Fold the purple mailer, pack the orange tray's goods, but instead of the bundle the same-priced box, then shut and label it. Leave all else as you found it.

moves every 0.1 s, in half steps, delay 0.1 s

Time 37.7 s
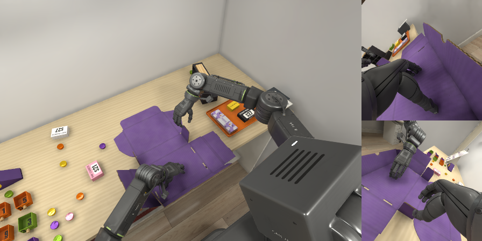C552 R502687394509599486415500447029t513519604i517560605m503560605r489561602l477562592e577640374 L490714340501600503426503433081t513511603i518411604m504410604r489410603l477414587e439676259

hold
Lt499498500
hold
hold
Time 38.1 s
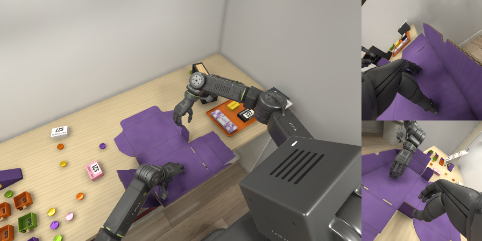C552 R502687395509599486415500447029t513519604i517560605m503560605r489561602l477562592e577640374 L490714340501600503426503433081t513511603i518411604m504410605r489410603l477414587e439676259

hold
Lt499497501
Lt499496501
Lm499501503
R501504502 Lt499495501
R501516502e497500499 Lt499495501
R501532502e493504500 Lm499502502
R501550502499500498500e491508496 Lt499497500
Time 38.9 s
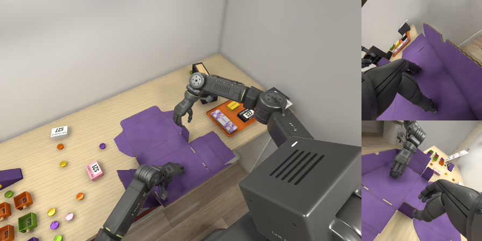C552 R502688395509599486415500447029t513519604i517560605m503560605r489561602l477562592e577640374 L489714340501600503426503433081t513509603i518411604m504409606r489410603l477413586e439676258

R501562502
R501560502 Lm499503501
R500550500
hold
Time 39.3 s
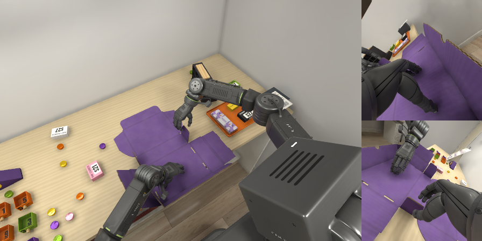C552 R502696395509598485415500447029t513519604i517560605m503560605r489561602l477562592e575643374 L489714340501600503426503433081t513510603i518411604m504409606r489410603l477413586e439676259

R500516500
R501506502
R501502502t500503501i500496500m500496500r500496500l500497500
Ri500495500m500494500r500495500l500496500 Lm499503502
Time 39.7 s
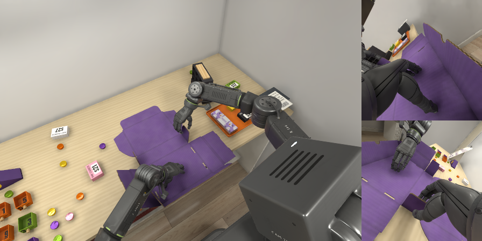C552 R502700395510598485416500446029t513519604i517560605m503560605r489561602l477562592e574644373 L489714340501600503425503433081t513510602i518411604m504409605r489410603l477413586e439676259

Rt500504500i500494500r500495500l500496500 Lm499504502
Rt500506500i500494500m500494500r500495500l500495500
Ri500494500m500494500r500495500l500495500
Rt500505500i500494500m500494500r500495500l500494500
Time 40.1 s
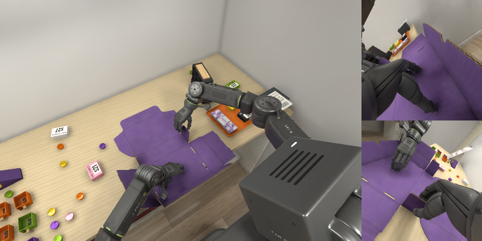C552 R502700395509598485415500447018t513523605i517554606m503553606r489555602l476558592e574644373 L489714340501600503425503433081t513510602i518411604m503410605r489410603l477413586e439676259

Rt500506500i500494500m500494500r500494500l500494500
Rt500506500i500494500m500494500r500494500l501494500
Rt500506500i500494500m500494500r500494500l501494500
Rt500506499i500495499r500494500l500494500 Lm498505502
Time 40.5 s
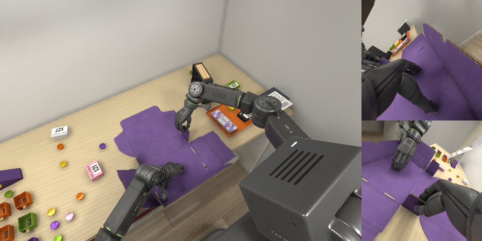C552 R502700395509598485415500447004t513530605i517547606m503546606r489548602l476550592e574644373 L490714340501600503425503433081t513510602i518411604m503410605r489410603l477413586e439676259

Rt501512496i500493497m500496498r500492500l500492500
Rt503528486i499486493m501492495
Rt506540472i498479488m501488492r501493496 Lm499505502
Rt507541470i498479487m501488492r502490495
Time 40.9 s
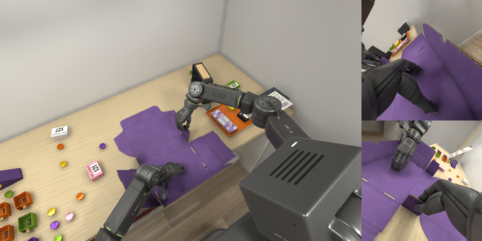C552 R502700395509598485416500446000t513532605i517543605m503543606r489543604l476542592e574644373 L490714340501600503425503433081t513510602i518411604m503410605r489410603l477413586e439676259

Rt507541470i498477487m500487492
Rt507541471
R503498501500502500500r504489495
R507496493504502502500
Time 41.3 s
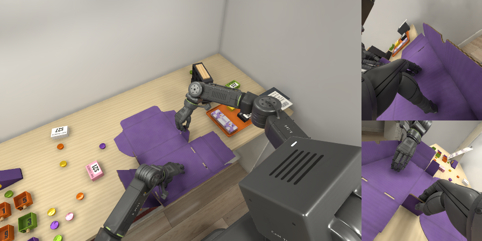C552 R502700395509598485416500446000t513533604i518542605m505543605r487542603l477540592e574645373 L490714340501600503425503433081t513510602i518411604m503410605r489410603l477413586e439676259

R513492483510502505500 Lm499506503
R518488469518502510500
R525488458523502514500
R530490450525500517500
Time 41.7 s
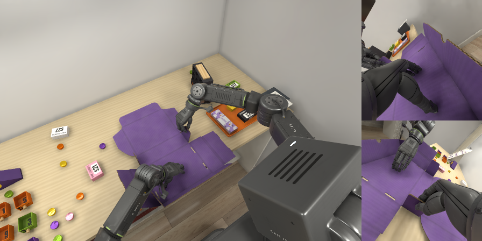C552 R503699392506599492415501447000t513533604i518542605m505543605r488542603l477540592e580644374 L490714340501600503425503434081t513510602i518411604m504410605r489410603l477413586e439676259

R530494447526500519500m500488493r504489494
R531500445526500519500 Lt500496501
R530506443525500517500r501491495e580488492 Lm496507503
R530516443525500517500m501489494r498495496 Lm496508503
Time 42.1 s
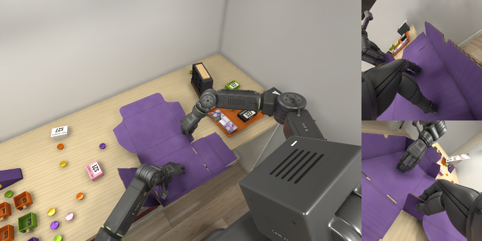C552 R507697386496600508415501447000t513533604i518542605m503542605r493541603l477540592e595642374 L490714340501600503425503434081t512510602i518411604m506409605r489410603l477413586e439676259

R529524446524500515500 Lm495508503
R529532448524500515500r501493496
R527540452524500515500r501494497 Lt501496501
R523546457522500517500 Lm495509502
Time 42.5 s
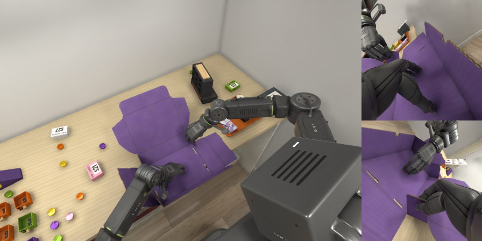C552 R511699378487596523415501447000t513533604i518543605m506542605r490541601l477540592e605641373 L490714340501600503425503434081t511510603i518411604m504409605r489410603l477413586e439676259

R520550464521500515500 Lt502497501
R514550474515500512500 Lt503497501
R509552485510498508500m499488493r500496497 Lm496510502
R503552493 Lt504497501
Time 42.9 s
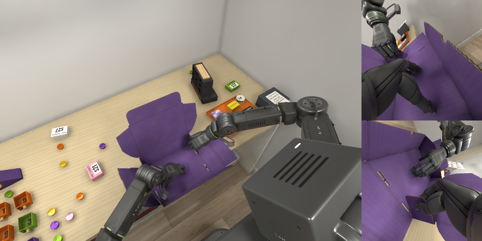C552 R514704373479592534415500447000t514534604i518543605m506542605r490541601l477540592e612643370 L490714340501600503425503434081t510510602i518411604m503409605r489410603l477413586e439676259

R500548500501500502500m499488494r500496498l501497499 Lt505497501
R499538506t506539472i497475486m501489495r501497499
Rm501488493r501498499l501498499 Lt506497501
Lt506497501m498511503
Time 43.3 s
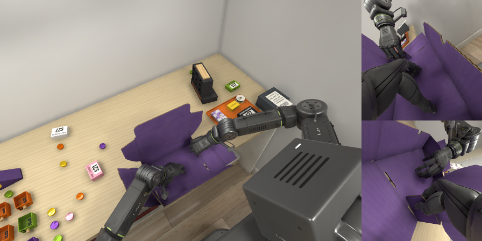C552 R514708371477590536415500447000t515535604i518544606m505543605r490541601l476540592e613645370 L490714340501600503425503434081t510510603i518411604m502409605r489410603l477413586e439676259

Lt507497501
hold
Lm498512502
Lt507497500
hold
Lm499512503
Lt506497501m499513503
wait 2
L496506500t502490503i500506501m499510501r500502500l500503501
L497486499494500502500t500488502i500511501m500511500r500508500l500507504
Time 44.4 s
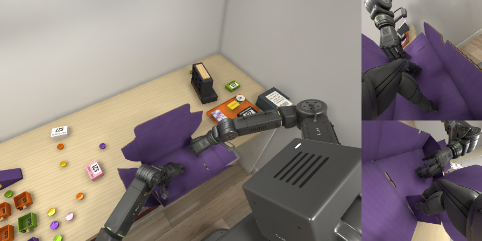C552 R514708371477590536415499447000t515535604i518544606m505542605r490542600l476540592e613645370 L490714340501600503425503434081t514509603i518411604m503409605r489410603l477413586e439676259

L497454499495502503500t499489502i500514501m500514501r500511500l500510505
L494418499497506502500i500506500m501512500r500510499l500505502
L483386499498510501500t499496500i500505500m501505500r500509499l500504502
L469372496499516498500m500505500r500504500e457422518
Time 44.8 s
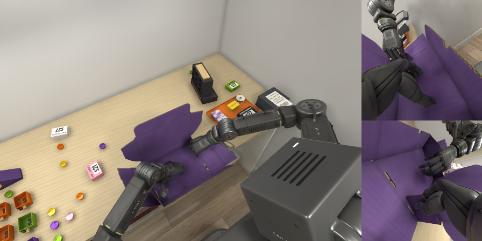C552 R514709371477591536415500447000t515535604i518544606m505542605r490541600l476539592e613645370 L490709340500600501424501435063t513499605i518424606m503422606r490421602l477423591e438674261

L441372490501518494500t500497500r500503500l500501500e443400496
L417382482505520490500t500492500i500504500m500503500e441402467
L391402470510518482500t501474497i499514499m500507499
L373422460514516474500t500497500i500502500m500502500
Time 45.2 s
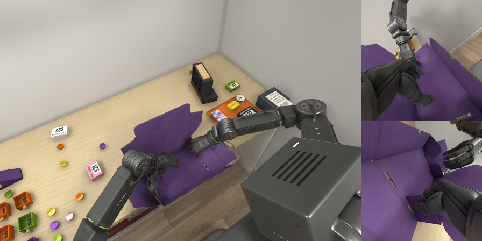C552 R514709371477591536415499447000t515535604i518544606m505542605r490541600l476539592e613645370 L483689338501600502419502442054t513494605i518428605m503427605r490426602l477426592e430661261

L362448455520514468500t500508500i500495500m500499500
L358472453523510462500
L359500454527508457500t500507500i500496500m500498500
L364524454528504451500e504510424
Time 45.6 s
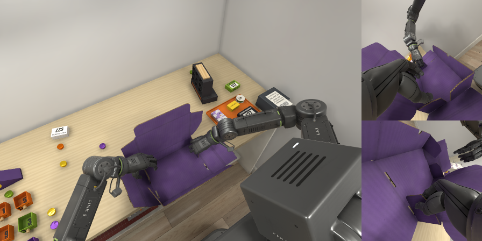C552 R514709371477591536415499447000t515535604i518544606m505542605r490541600l476539592e613645370 L463679331517598511416520450051t513492605i518428605m503428605r490427602l477425592e426656247

L367542455530502447500e507512444
L372552456530500447500e506510468
L394554463525498458500e504508488
L421554472517498470500e498494504
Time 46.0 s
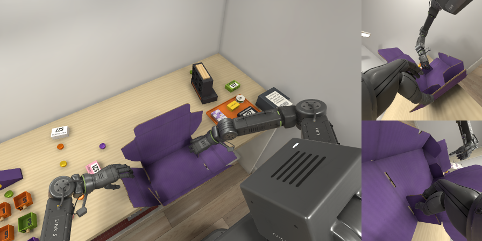C552 R514708371477591536415500447000t515535604i518544606m505542605r490541600l477539592e613646370 L444683324543587524424549457054t513494605i518427605m503427605r490427602l477425592e426657237

L445552481511500481500e487466517
L465560489507500488500e484456527
R502524506499500498500 L484576501e491476534
L506578510e499500529
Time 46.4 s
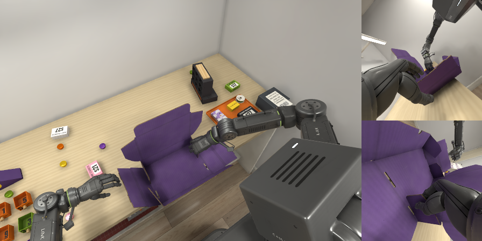C552 R514709371477591536415500447000t515535604i518544606m505542605r491541600l477539592e613645370 L433691320555577532433564462054t513494605i518427605m503427605r490427602l477425592e425654238

L527560521
L541530526
L544498529
L547480529
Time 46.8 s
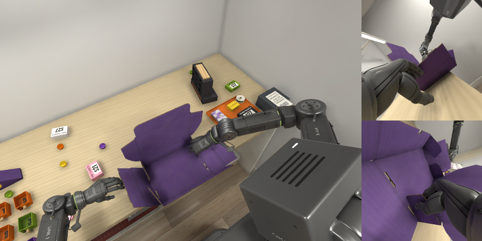C552 R514709371477590536416500446000t515535604i518544606m505542604r491541600l477539592e613646370 L436701322556576532434565462054t513494605i518427605m503427605r490427602l477425592e425655242

L551470532
L558468534
L561468537
L562474538
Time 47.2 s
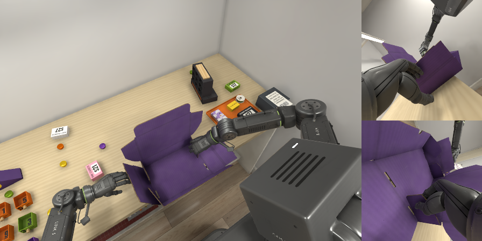C552 R514709371477590536416500446000t515535604i518544606m505542604r491541600l477539592e613646370 L443697327555577532433564462054t513494605i518427605m503428605r490427602l477425592e425654242

L565484539
L566494541m500498500
L567502542
L566506541m501498500
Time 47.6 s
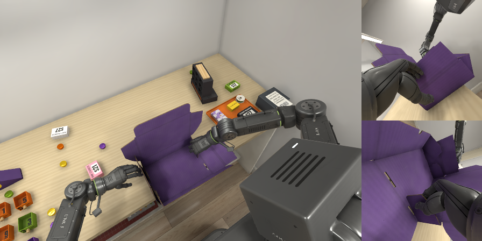C552 R514709371477590536416500446000t515535604i518544606m505542604r491541600l477539592e613646370 L453694332555577532433564462054t513494605i518427605m503428605r490427602l477425592e425654244

L560512538
L551514532499498503500t500496500i500503500m500505500r500505500l500506500
R504522507 L541518526495498508500i500503500
L529520519490498518500t500496500i500503500m500505500r500505500l500505500
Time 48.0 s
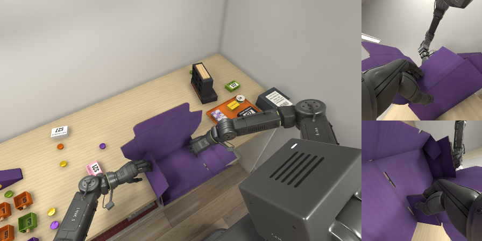C552 R513709371477590536416500446000t515535604i518544606m505542604r491541600l477539592e613646370 L462695338556577532433564462050t513493605i518432605m504429605r490428602l477427592e426656248

L520522513483500530500t500496500m500503500r500504500
L513522509481500533500t500500499i500499500m500500501l500501500
L506520506482500531500t500491499i500503500m500502500
L503516505486500523500t501480497i500509499m500506499
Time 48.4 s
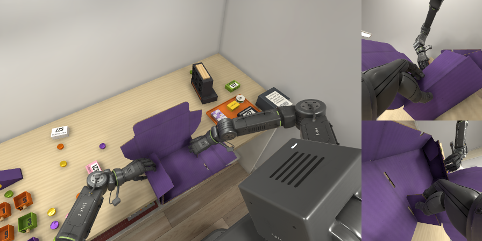C552 R514709371477590536416500446000t515535603i518544606m505542605r491541600l477539592e613646370 L465697340546584527427554458041t513489605i517436605m503434605r490434602l477432592e425653250

L502512503491500515500t502474495i500513498m500508499
Lt500502500i500499500m500502500
Lt499504500
Lt499505500i500498500
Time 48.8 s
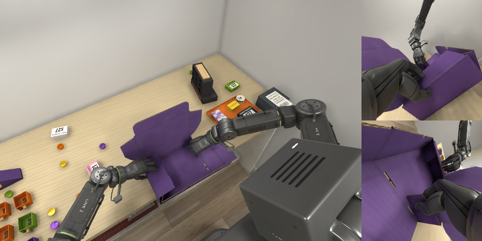C552 R514709371477590536416500446000t515535603i518544606m505542605r491541600l477539592e613646370 L465698340538590523422544455035t513483604i518436605m503435605r490434602l477433592e424650252

Lt499504501i500498501
Lt500501500m500501501
Lt500499500
Lm500500502
Li500501500
Lt500499500i500502500r500501500l500501500
L502512503494500506500t500497500i500503500m500500501r500503500l500503500
L502514503491500513500t501488498i500507499m500503500r500506500l500506500
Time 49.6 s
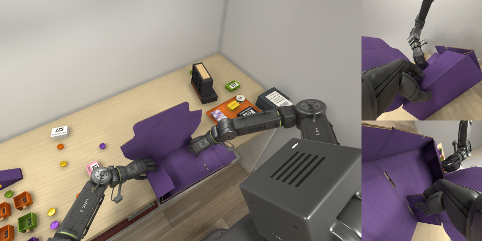C552 R514709371477590536416500446000t515535604i518544606m505542605r491541600l477539592e613646370 L466698340538590523422544455039t512487605i518435606m503435605r490434602l477433592e424650252

L502520503487500520500t502475494i500514497m500507499r500506500l500506500
L502526503484500527500t502474492i500516496
L502532503478500533500t502481495i500513497r500502500
L502538503477500538500t501486497i500511498m500506499r500502500l500501500
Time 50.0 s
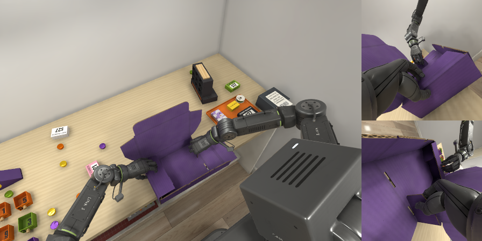C552 R514709371477590536416500446000t515535604i518544606m505542605r491541600l477539592e613646370 L465699340531593519419536453033t513481604i518436605m503435605r490441602l477439592e424647253

R502520506 L501546502477500543500t501491499i500509499m500505500r500501500
R502514506 L500558500484498546500t501490498r500501500
R499508506 L498570497494498546500t501487497i500510500m500506500r500501500l500501500
R495504508500500500500 L495506508499500498500
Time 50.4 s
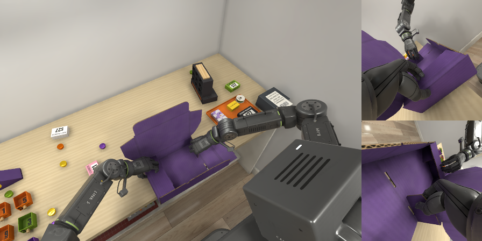C552 R514708371477590536416500446000t515535604i518544606m505543605r490542600l476540592e612646370 L466699340513598512415517451033t513481604i518436604m503435604r490441602l477440592e424641257

R494506506 Lt501484496i499511501m500506501r500502500
R494506506 Lt502482495
Lt502481495i499512499m500506500r500502500l500501500
Lt502480495i500513498m500507499r500502500
